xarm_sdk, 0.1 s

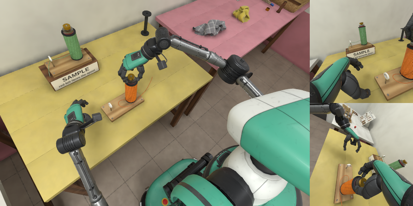R 598 87 204, 0 0 -100, 43 90 0, 34, tips 15 22 124, 24 72 125, 6 71 125, -10 40 66, -22 39 59. L 597 297 114, 23 -48 -85, -97 -8 -21, 67, tips 15 -5 124, 24 -87 125, 6 -87 126, -10 -40 66, -21 -39 60. Base. Camera 214 343 777, 35 -40 -85, -59 -80 13
right.set_servo_cartesian([598.4, 86.9, 204.3, 179.8, 0.0, 154.4])
right.set_gripper_position(302)
right.move_thumb(15.5, 22.3, 124.3)
right.move_index(23.8, 71.6, 125.1)
right.move_middle(6.0, 71.2, 125.4)
right.move_ring(-10.0, 40.5, 65.5)
right.move_little(-21.6, 38.7, 59.2)
left.set_servo_cartesian([596.9, 296.9, 114.5, -165.8, -29.3, -92.4])
left.set_gripper_position(593)
left.move_thumb(14.7, -5.4, 124.3)
left.move_index(23.6, -87.4, 125.5)
left.move_middle(6.5, -87.5, 125.5)
left.move_ring(-9.9, -40.0, 66.2)
left.move_little(-21.1, -39.4, 59.6)
base.move(0.0, 0.0, 0.0)

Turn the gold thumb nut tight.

right.set_servo_cartesian([581.5, 84.9, 204.1, 179.9, -0.1, 154.5])
right.set_gripper_position(303)
right.move_thumb(15.5, 22.5, 124.4)
right.move_index(23.9, 71.3, 125.1)
right.move_middle(6.1, 70.7, 125.6)
right.move_ring(-10.0, 40.6, 65.0)
right.move_little(-21.1, 39.2, 58.8)
left.set_servo_cartesian([596.7, 296.8, 114.6, -165.9, -29.3, -92.3])
left.set_gripper_position(590)
left.move_thumb(15.2, -5.5, 124.3)
left.move_index(23.6, -87.6, 125.5)
left.move_middle(6.5, -87.6, 125.5)
left.move_ring(-10.0, -40.1, 65.5)
left.move_little(-21.2, -39.3, 59.3)
base.move(-0.1, -0.1, 0.0)
